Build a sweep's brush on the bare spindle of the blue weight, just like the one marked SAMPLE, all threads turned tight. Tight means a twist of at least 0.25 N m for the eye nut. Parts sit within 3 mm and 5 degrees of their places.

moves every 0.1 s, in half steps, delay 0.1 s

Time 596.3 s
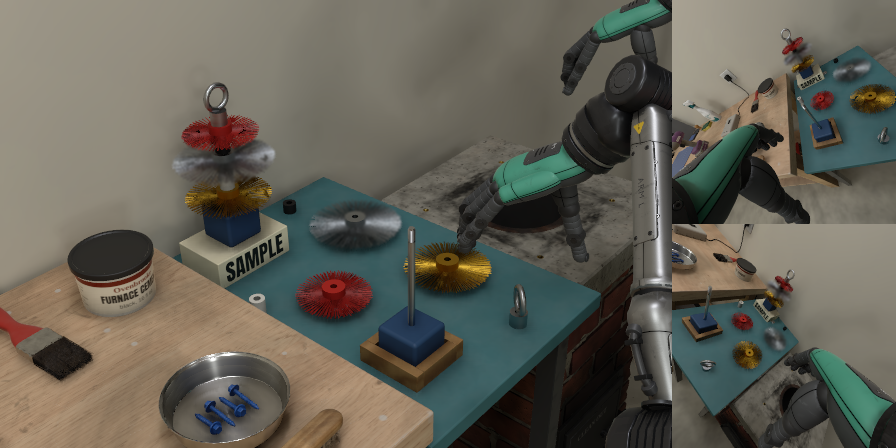C532 R585621522501600501408500540096t515488623i521606624m504606625r487607622l472604602e674623528 L542630444499600500592501460096t515512623i521394624m504394625r487393622l472396602e558631365

hold
R503492499 L503492499e496500505
R508476496e510478495 L505476498e488498515
R510458495501500503500e519456490 L510458497501500503500e489488519
R508446495e519440488 L510446495e492476521
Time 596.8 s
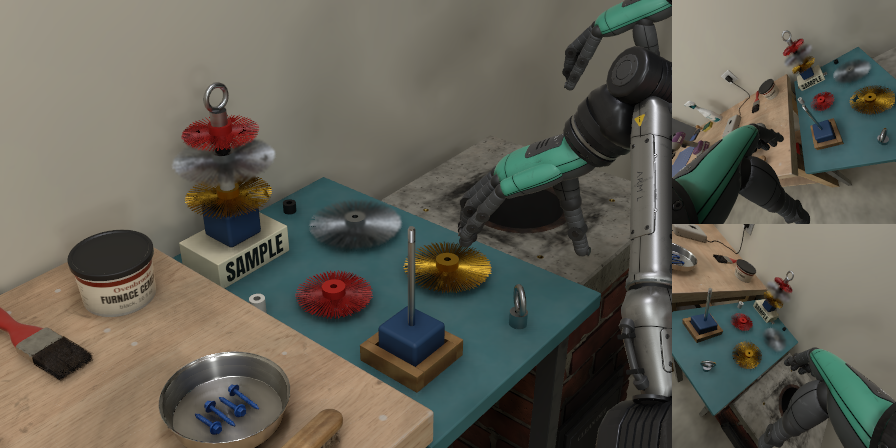C532 R585619522501600500408500540096t515488623i521606624m504606625r487607622l472604602e674621527 L542628444499600500592500460096t515512623i521394624m504394625r487393622l472396602e557631366

R505438498e514432486 L508440496e499466521
R502444501e513434488 L501444498e506460513
R499456502e514440490 L497456501e507460505
R498460499e514444492 L497460501e508462501
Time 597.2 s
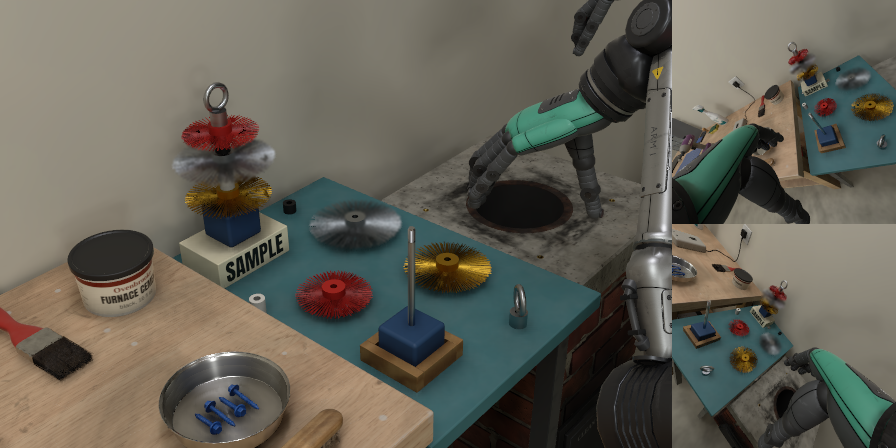C532 R587606521499600501408499540096t515488623i521606624m504606625r487607622l472604602e678608524 L544615443498600501591502460096t515512623i521394624m504394625r487393622l472396602e557624370

R498460499e511444493 L497462501e508464501
R497460501e510446495 L498462499e508464501
R497462503e508446495 L497462501e508464503
R495464502e507446494 L495464502e507466505
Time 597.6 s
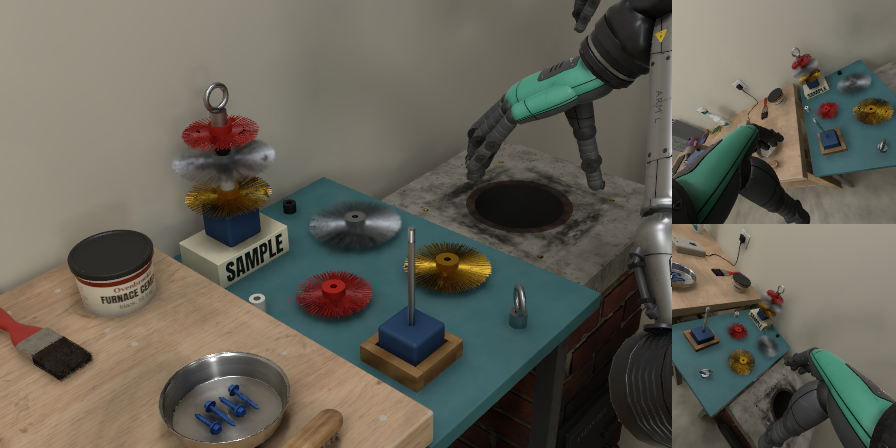C532 R586597521500600501408499540096t515488623i521606624m504606625r487607622l472604602e680596523 L543606443498600500591502460096t515512623i521394624m504394625r487393622l472396602e558616370

R495474502e507450498 L494476504498500499500e506472500
R492490504499500497500e506464502 L493490502499500497500e503482497
Re500484504 L495502502
hold
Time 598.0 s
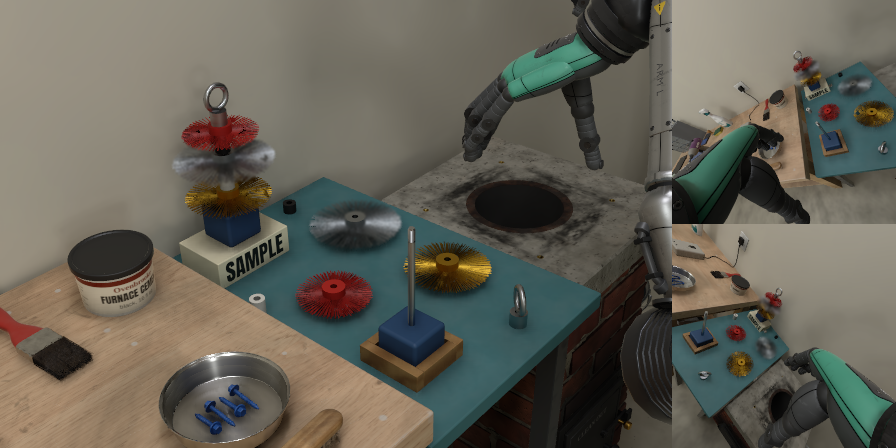C532 R585593522501600501408501540096t515488623i521606624m504606625r487607622l472604602e681586522 L542602444499600500591500460096t515512623i521394624m504394625r487393622l472396602e560610370

R497500501
R500496500
hold
R504496500
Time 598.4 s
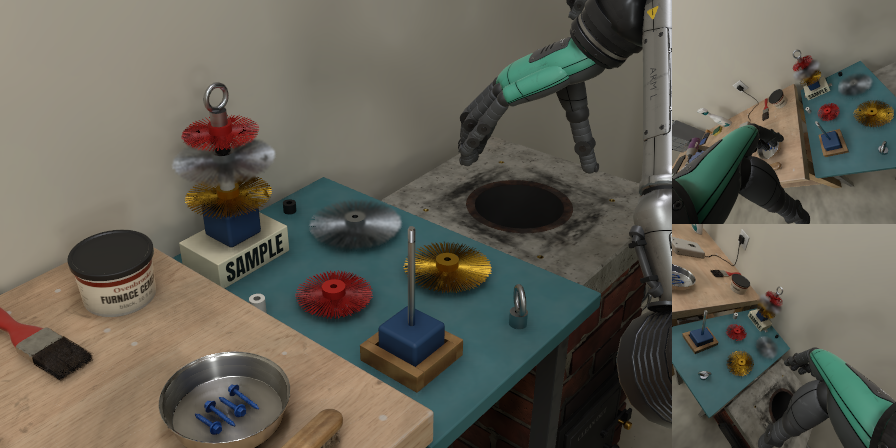C532 R584594523501600500408501540096t515488623i521606624m504606625r487607622l472604602e681586523 L541603444500600500591500460096t515512623i521394624m504394625r487393622l472396602e559611370

R507498505499502502500
R513500517498506506500
R519502528495510507500e525514507
R528504540493514508500e533518508
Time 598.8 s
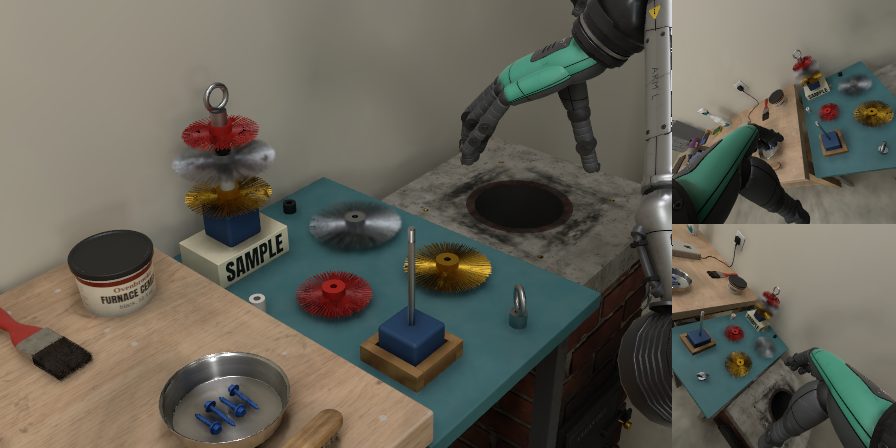C532 R586594525499600499409499542096t515488623i521606624m504606625r487607622l472604602e683587524 L541603444500600500591500460096t515512623i521394624m504394625r487393622l472396602e559611370

R534508547488516510500e540526513
R538516552484516513500e547536517
R541524556484518515500e550546521
R541532558482518515500e549556524
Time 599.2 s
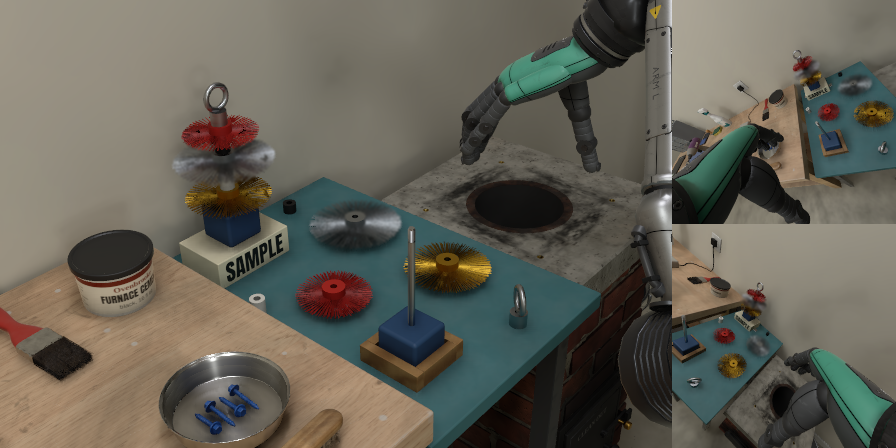C532 R593596534490599491415496552096t515488623i521606624m504606625r487607622l472604602e691592526 L542603444500600500591500460096t515512623i521394624m504394625r487393622l472396602e559611370

R534542551477516515500e545564527
R527552542475514516500e541572528 L501498498
R517558530473510516500e534578530
R505564517473504516500e521582529
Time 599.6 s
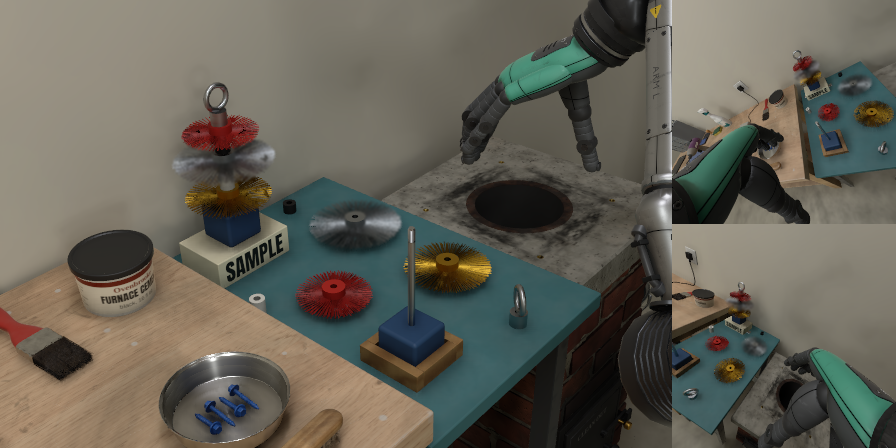C532 R599605544476594476422496563096t515488623i521606624m504606625r487607622l472604602e700606532 L542602444499600500591500460096t515512623i521394624m504394625r487393622l472396602e559611370

R491564501474500514500e509580529
R480564486474496512500e496578528
R469558474479492509500e486570527
R462556465483486506500e476564525
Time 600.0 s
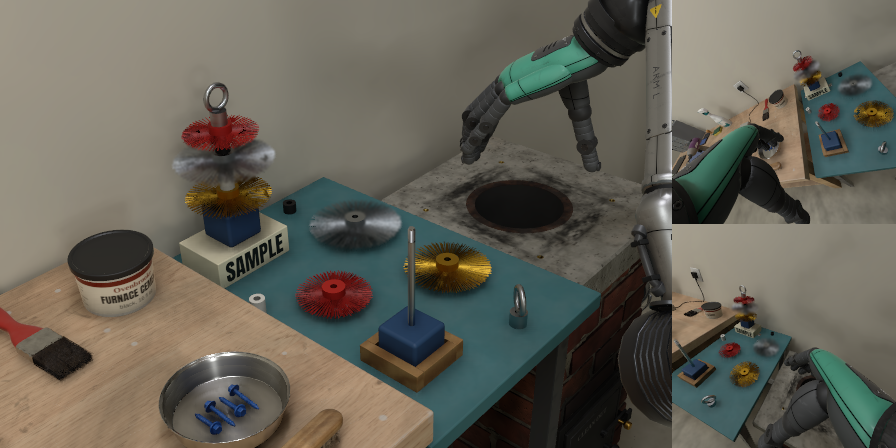C532 R596618543467585459422500562096t515488623i521606624m504606625r487607622l472604602e703623538 L542602444499600500591500460096t515512623i521394624m504394625r487393622l472396602e559611370

R456552456487484506500e468554524
R453548453490482505500e465544521
R452538450494482504500e461534518
R455538449497482501500e460526517
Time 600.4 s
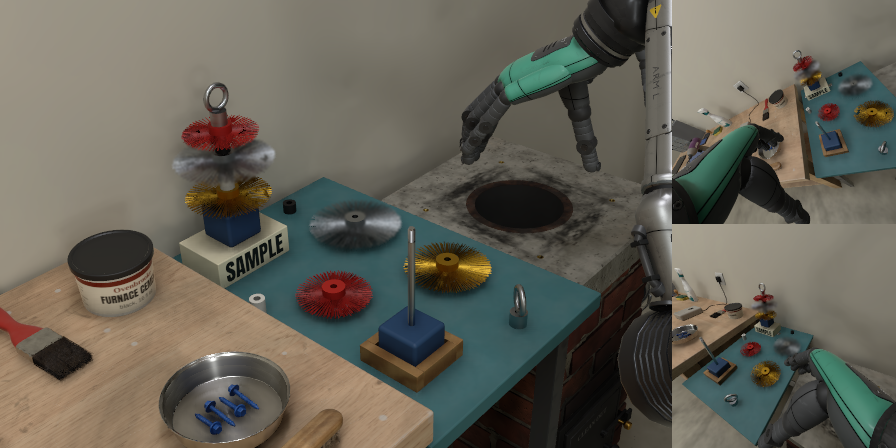C532 R587629534469579448415502553096t515488623i521606624m504606625r487607622l472604602e697634543 L542602444499600500591500460096t515512623i521394624m504394625r487393622l472396602e559611370

R456532445499482502500e461516513 Le503496497
R459530444502482501500e462506511 Le503498499
R461528443504482500500e464502512
R464524446506482500500e462500510
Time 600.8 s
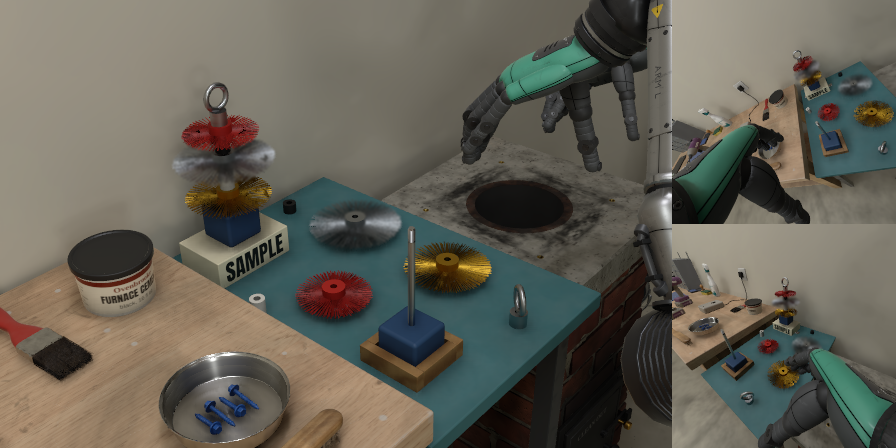C532 R579636523476579444409502541096t515488623i521606624m504606625r487607622l472604602e688638546 L542602444499600500591500460096t515512623i521394624m504394625r487393622l472396602e559610370

R469522450506484500500e468494507
R477520453506486500500e473490505
R482516457507488498500e475488504
R484516462507490498500e473488503
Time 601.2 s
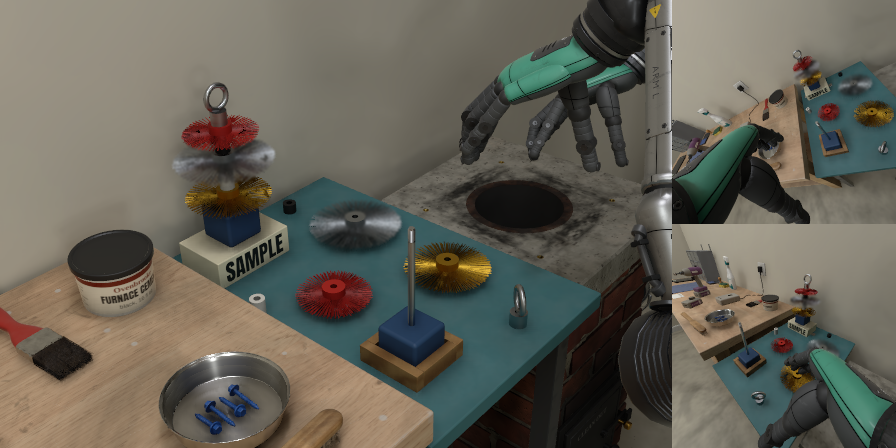C532 R573641513483582445405500530096t515488623i521606624m504606625r487607622l472604602e681637547 L542602444499600500591500460096t515512623i521394624m504394625r487393622l472396602e559610370

R486514469507490498500e482488502
R489512477504492500500e487492501
R494506483504494500500e491492501
R497504490
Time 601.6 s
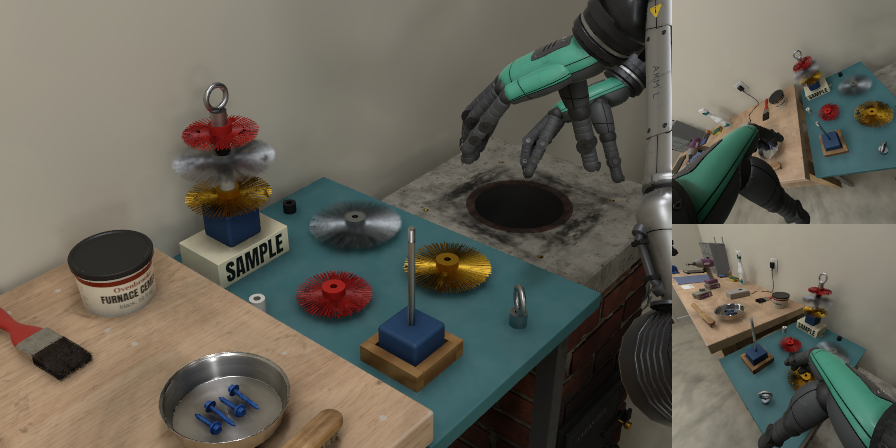C532 R570644507487584448403500524096t515488623i521606624m504606625r487607622l472604602e676635547 L542602444499600500591500460096t515512623i521394624m504394625r487393622l472396602e560610370

R500500496
R501500498
hold
hold
hold
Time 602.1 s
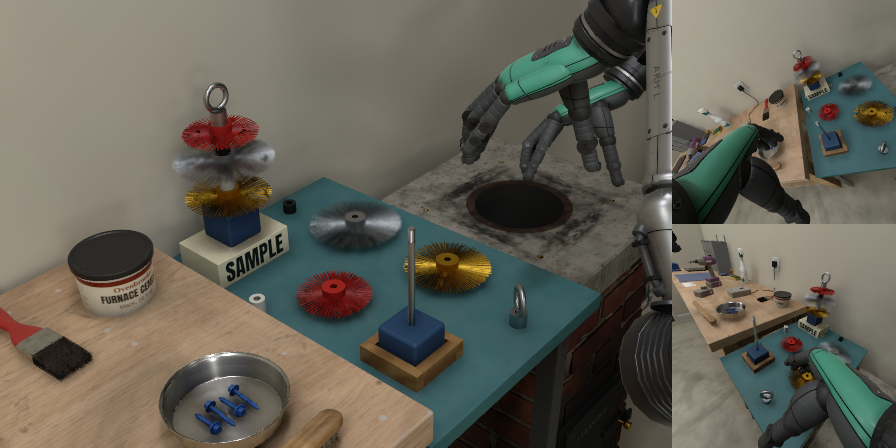C532 R570644506488585448403500523096t515488623i521606624m504606625r487607622l472604602e676635548 L542602444499600500591500460096t515512623i521394624m504394625r487393622l472396602e559611370

B502499501
B506496504
B513491509
B520486513
B527483517
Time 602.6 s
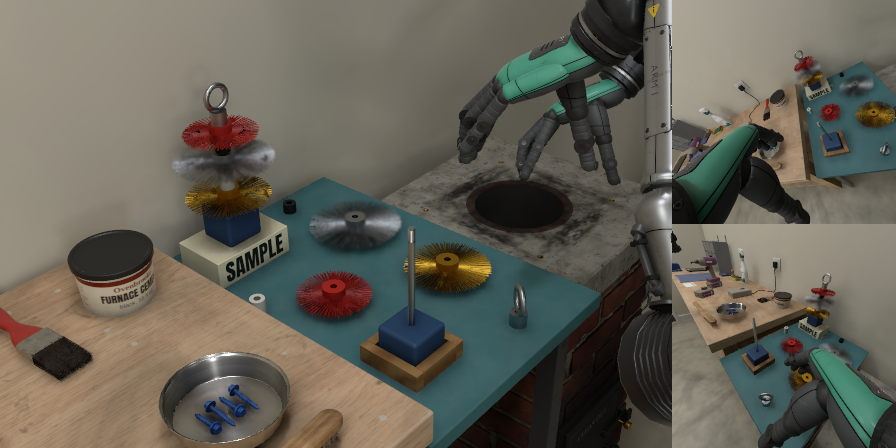C532 R568643507488585449403500522096t515488623i521606624m504606625r487607622l472604602e672635550 L540602444499600500592501461096t515512623i521394624m504394625r487393622l472396602e558611371

B531480520
B535478523
B536476525
B537476525
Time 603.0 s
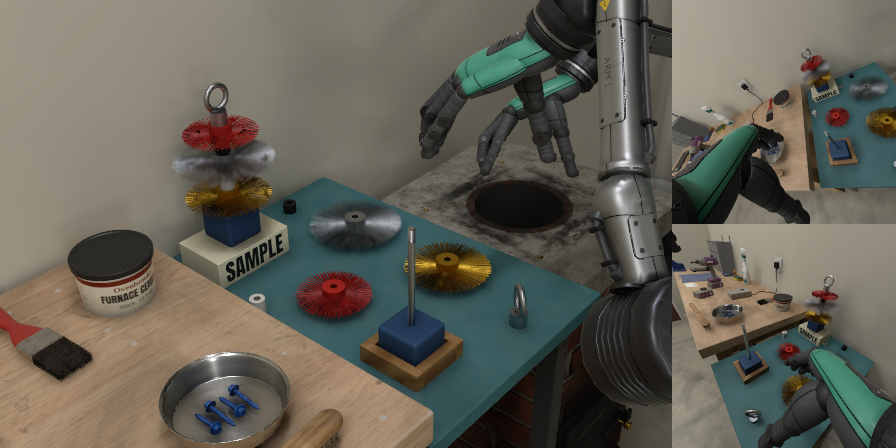C532 R554644514491585448401500517096t515488623i521606624m504606625r487607622l472604602e657635562 L530602450499600500594500466096t515512623i521394624m504394625r487393622l472396602e553611377

B536477524
B534478522
B529481520
B524484516
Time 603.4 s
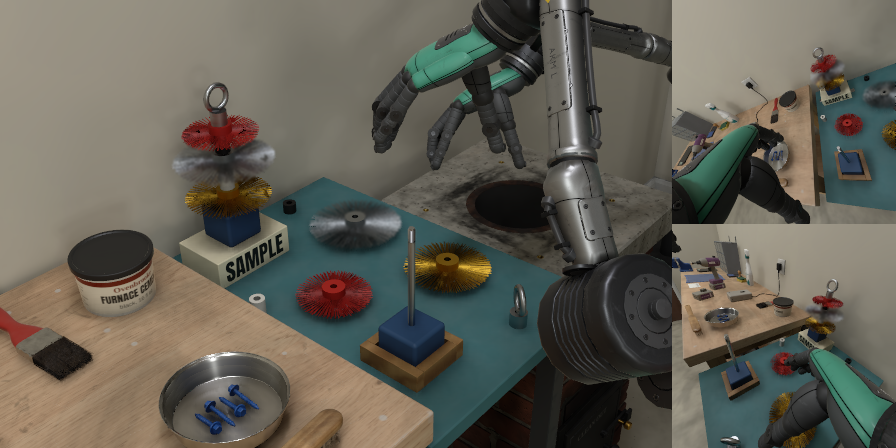C532 R537644521495585447400500510096t515488623i521606624m504606625r487607622l472604602e636635576 L518602455500600500596500472096t515512623i521394624m504394625r487393622l472396602e546611384

B518488512
B512492508
hold
hold
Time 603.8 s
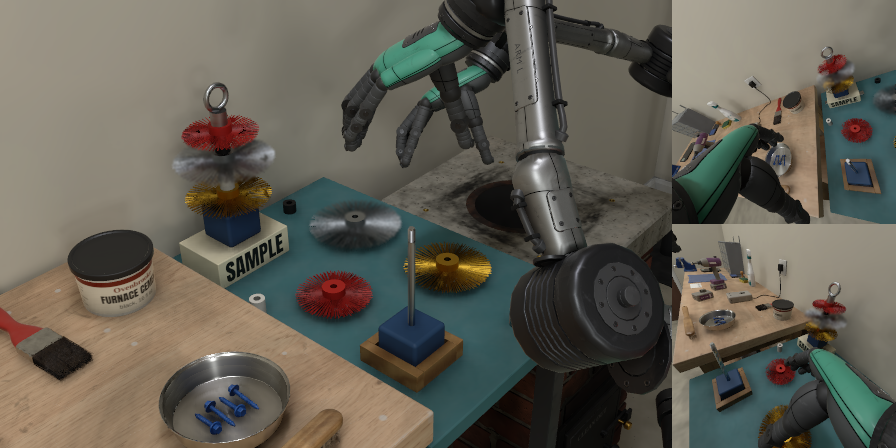C532 R528644524497585447400500506096t515488623i521606624m504606625r487607622l472604602e625635583 L511603458500600500597500476096t515512623i521394624m504394625r487393622l472396602e542610388

hold
hold
hold
hold
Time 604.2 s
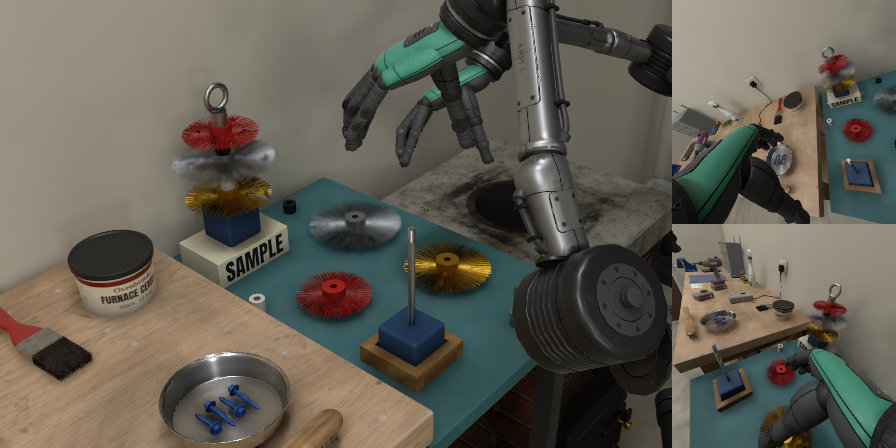C532 R528644523497585447400500506096t515488623i521606624m504606625r487607622l472604602e625635583 L511602457499600500597501476096t515512623i521394624m504394625r487393622l472396602e542610387

Rm500498500
Ri498500500m500481499r500489501l500498501
Ri496500500m500456485r500458494l502476507
Ri495500500m502445462r502437467l506446496
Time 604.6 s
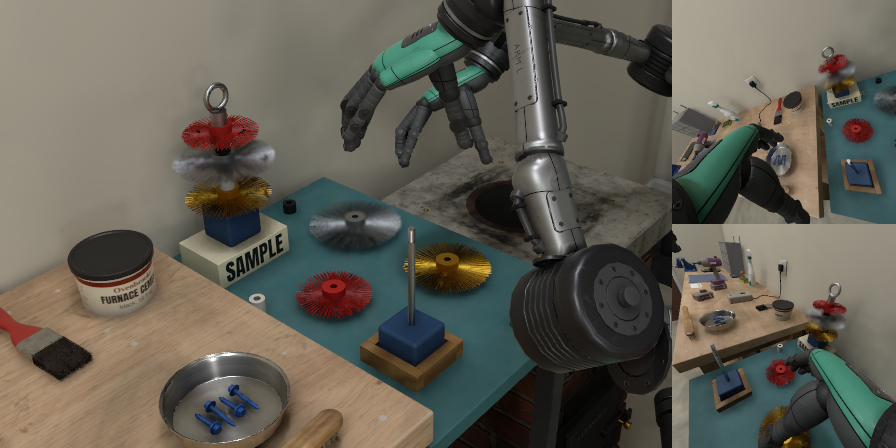C532 R528644523497585447400500506096t515488623i521606624m504600625r487604622l472604603e625635583 L511602457500600500597500476096t515512623i521394624m504394625r487393622l472396602e541611388

Rm502460457r503450448l507439468
Ri498500500m502483469l505462455
Rl501489465
Rm500499494l500500486
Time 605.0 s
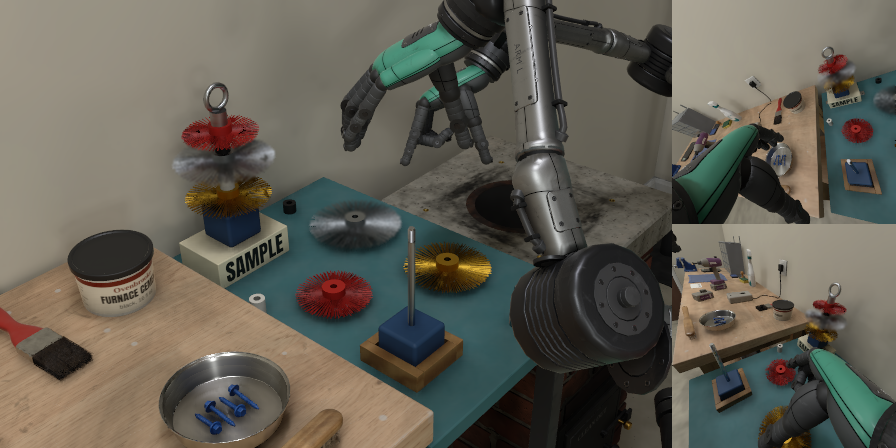C532 R528644523497585447400500506071t515488623i516604624m506544582r490540575l479538577e625635583 L511602457499600500597500476096t515512623i521394624m504394625r487393622l472396602e541611388

Ri500499500m500500496r500501495l500501494
R502512501t500506501i500494501 L505498487
R501532503t500511501i500489501 L508498467e511496464
R502550507t500512501i500486501 L515498437e526492429
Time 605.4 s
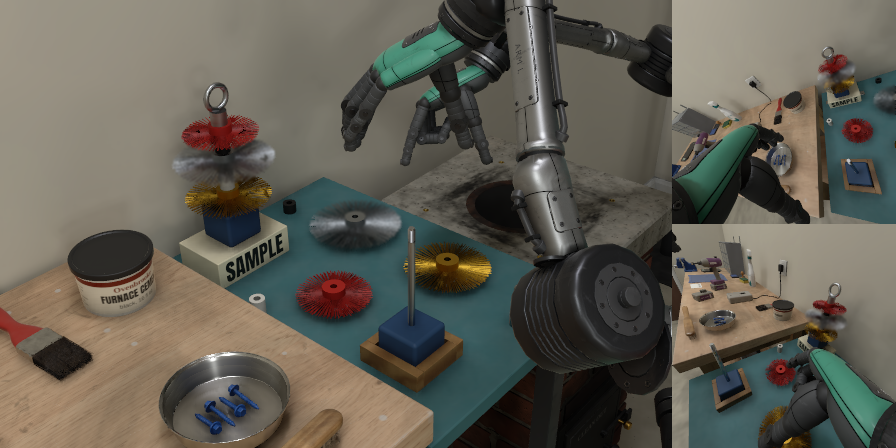C532 R528645524497585447400500506069t515489623i516603624m506544575r490540567l478538560e625635583 L511602456499600500597500476096t515512623i521394624m504394625r487393622l472396602e542611387

R504560508t500513500i500486500 L523498408e545486401
R504568508t500512500i500487500 L528498389e560490388
R504568508t500513500i500489500 L529496381e571496388
R503570510t500506500i500495500 L529498381e566512403
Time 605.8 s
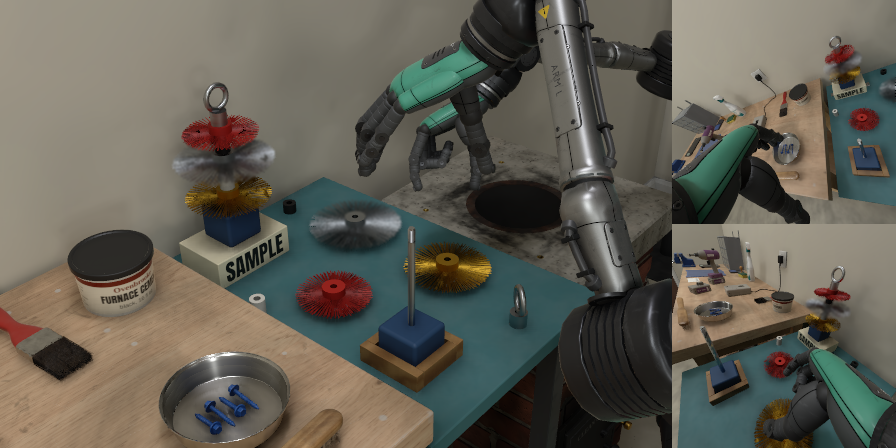C532 R528657525497585447400500506043t515506624i516585625m506544575r490540566l479539560e629638583 L515602440499600500597501476096t515512623i521394624m504394625r487393622l472396602e550609369

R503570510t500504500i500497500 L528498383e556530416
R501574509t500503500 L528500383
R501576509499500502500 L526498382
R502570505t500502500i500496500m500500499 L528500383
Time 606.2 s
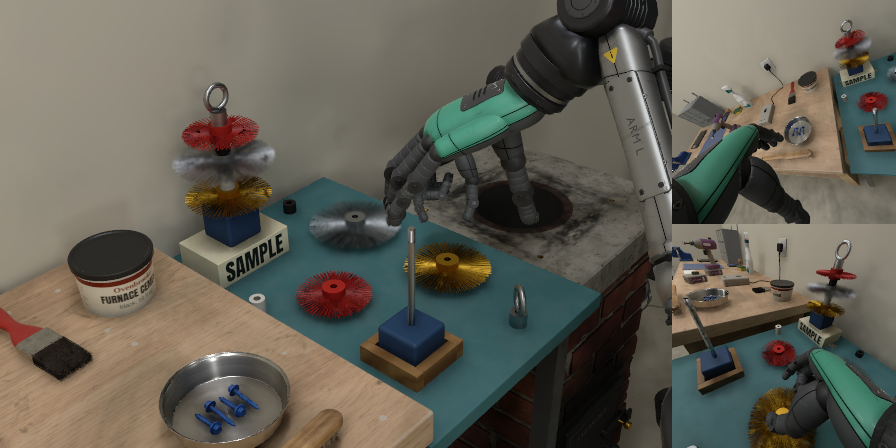C532 R529672527497585447400500506033t515513624i516579625m506544575r490540566l479539560e632640583 L521602415499600500597501476096t515512623i521394624m504394625r487393622l472396602e562614350

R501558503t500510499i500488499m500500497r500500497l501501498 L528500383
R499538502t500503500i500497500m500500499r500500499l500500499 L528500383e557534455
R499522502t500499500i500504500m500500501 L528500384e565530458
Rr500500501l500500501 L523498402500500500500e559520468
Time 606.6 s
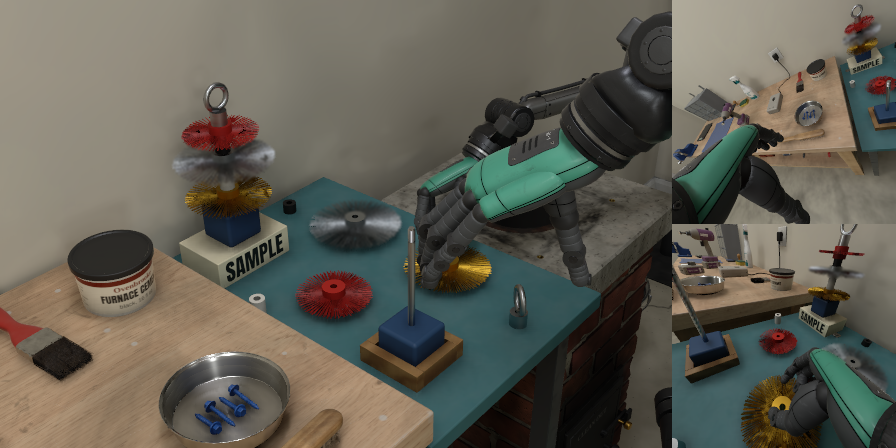C532 R529683528497585447400500506023t515519624i516571625m506544573r490540565l479539559e633642583 L526602394499600500597501476096t515512623i521394624m504394625r487393622l472396602e573622340

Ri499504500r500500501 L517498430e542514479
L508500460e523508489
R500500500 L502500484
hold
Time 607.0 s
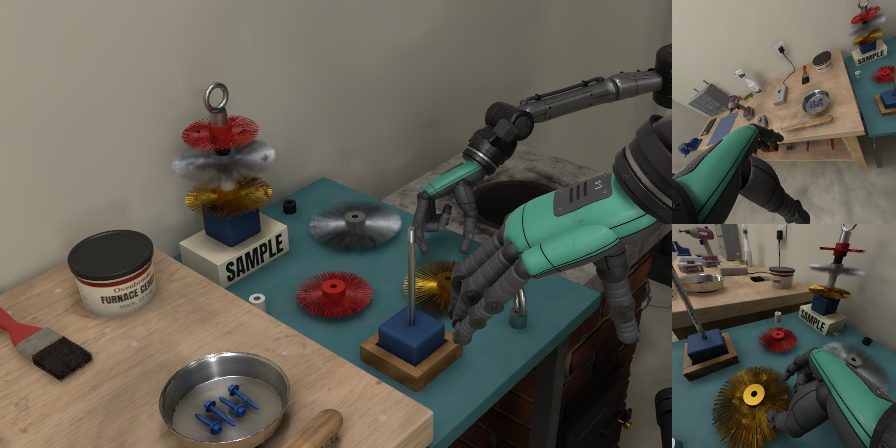C532 R529685528496585447400499506030t515516624i515578625m506544574r490540566l479539560e634642583 L530602375499600500597501476096t515512623i521394624m504394625r487393622l472396602e583626335

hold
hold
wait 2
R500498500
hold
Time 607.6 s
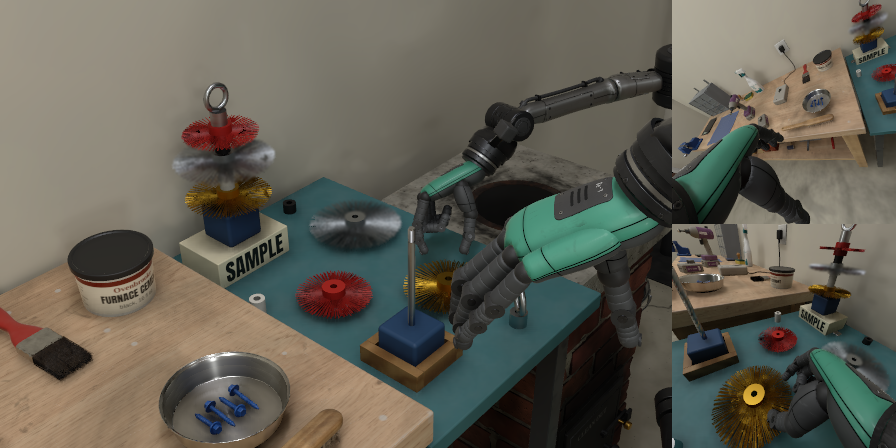C532 R529685528496585447400500506030t515516624i515578625m506544574r490540566l479539560e633642583 L530602374499600500597500476096t515512623i521394624m504394625r487393622l472396602e583626335

hold
R501498496
R501498475500498500500
R500498453
R501504445
R501506451
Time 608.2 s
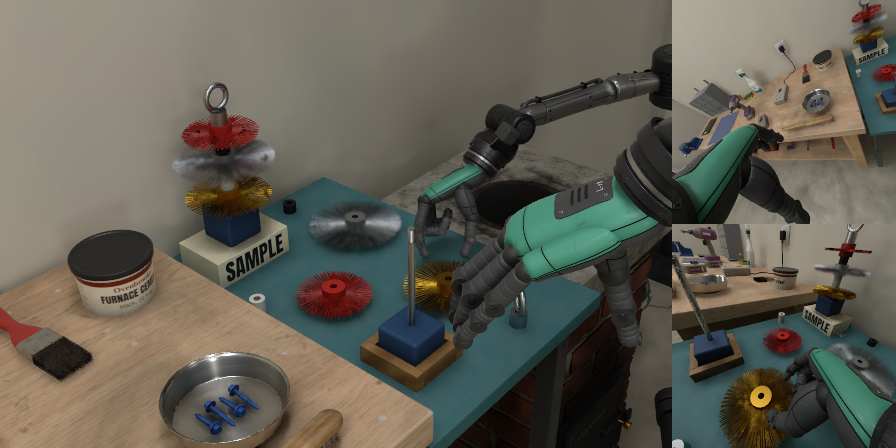C532 R529685523497585447400500505030t515516624i515578625m506544574r490540566l479539560e631642583 L530602374499600500597501476096t515512623i521394624m504394625r487393622l472396602e583626335

R501506468
R499504485
hold
R501500498
